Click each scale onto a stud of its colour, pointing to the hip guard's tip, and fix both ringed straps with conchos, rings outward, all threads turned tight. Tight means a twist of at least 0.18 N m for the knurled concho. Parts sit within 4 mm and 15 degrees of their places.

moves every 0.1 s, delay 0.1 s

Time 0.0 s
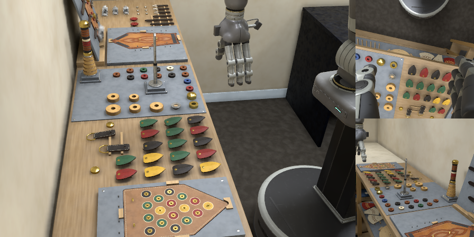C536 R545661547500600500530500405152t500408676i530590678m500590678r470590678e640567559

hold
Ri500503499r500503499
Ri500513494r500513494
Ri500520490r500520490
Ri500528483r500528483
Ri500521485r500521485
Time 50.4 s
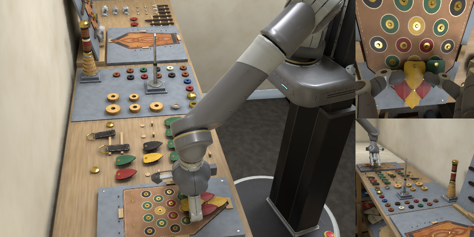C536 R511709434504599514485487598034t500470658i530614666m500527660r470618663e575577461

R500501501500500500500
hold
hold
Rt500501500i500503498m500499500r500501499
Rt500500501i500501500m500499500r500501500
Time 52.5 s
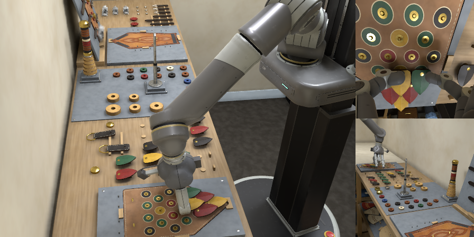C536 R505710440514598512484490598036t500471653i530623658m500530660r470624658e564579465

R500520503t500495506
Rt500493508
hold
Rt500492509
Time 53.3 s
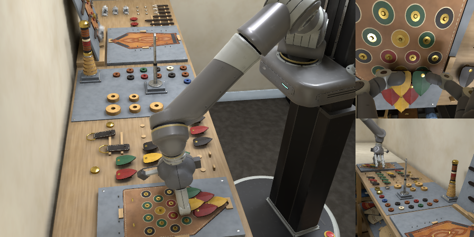C536 R505709441514598512484490598038t500469657i530624657m500530660r470624657e564578465

R491482510501501500500t500490509
R481484518500500501500t500498501
R471491527498500501500t500505495m500500499
R464497532t500506493
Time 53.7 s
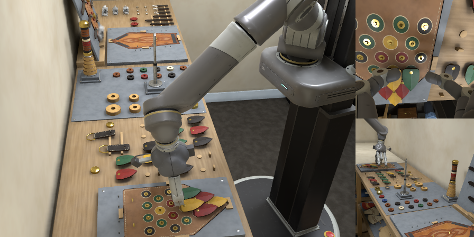C536 R497703449513599511485491598045t500462663i530624657m500530661r470624657e560574470

R463499533497501500500t500505495
R464500532497501501500
R464500533497500501500
R463500532496500501500
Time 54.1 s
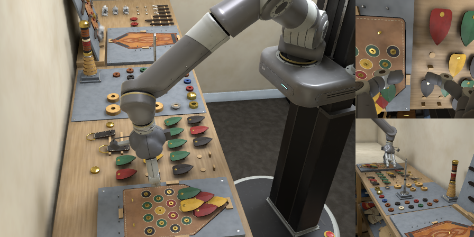C536 R481703463512599507485495599040t500467658i530624657m500530660r470624657e549575477

R463500532496500501500
R464500533497500501500
R465500532497501501500
R469501528497501501500
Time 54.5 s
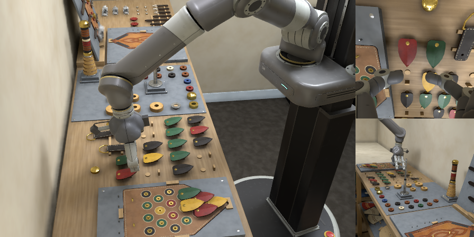C536 R465703477512599501486500599040t500467658i530624657m500530660r470624657e537578486

R475503523
R484503514498500501500
R494502505
hold
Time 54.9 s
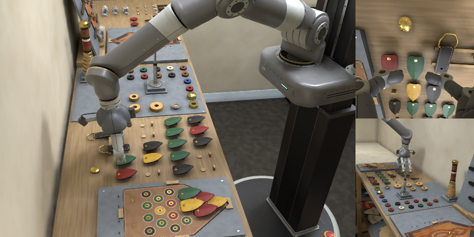C536 R457704483511599498486503599040t500467658i530624657m500530660r470624657e531580491

hold
hold
R501510501501500497500
R502519501501500495500
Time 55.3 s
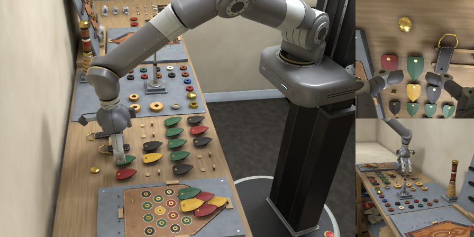C536 R458705483512599499486503599040t500467658i530624657m500530660r470624657e531582491

R502521500501500496500
R501515499
R501509500
R500506500
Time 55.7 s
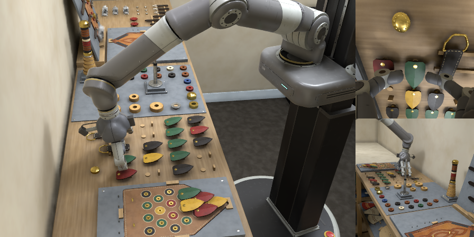C536 R458712483516599500486502599040t500467658i530624657m500530660r470624657e528588491

hold
hold
hold
hold
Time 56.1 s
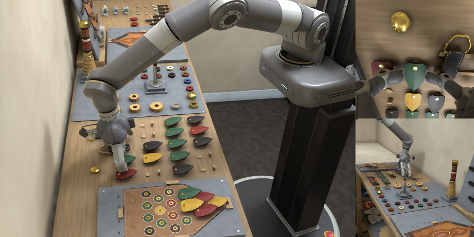C536 R458713483516599500486502599040t500467658i530624657m500530660r470624657e528588491

Rt500505500m500496500
Rt500506500m500495500
hold
Rt500499500m500499500
Rt500500499i500497502m500498499r500497502
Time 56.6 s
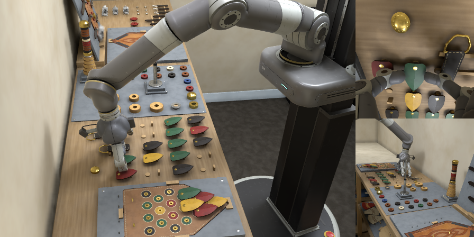C536 R458713483516599500486502599034t500470659i530624657m500528660r470624657e528588491

Ri500495504r500495504
R500499500t500501499i500495505r500494505
R500498500
R500494500i500496504r500496503
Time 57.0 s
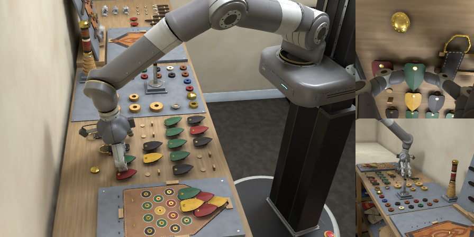C536 R458713483516599500486502599034t500470658i530620661m500527660r470618662e528588491

R504482496i500499500
R509472490
R520477477i500501499r500499501
R530488466502500500500i500498502
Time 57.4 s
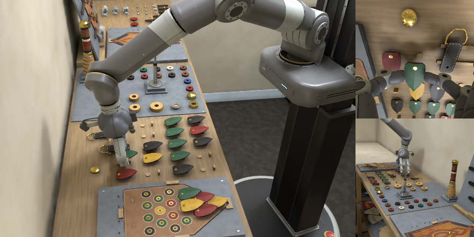C536 R463704478515599499486503599034t500470658i530618662m500527660r470616664e533580489

R535496460503500500500
R537499459503500500500
R536500460503500500500i500499500m500498500
R536501459503499501500
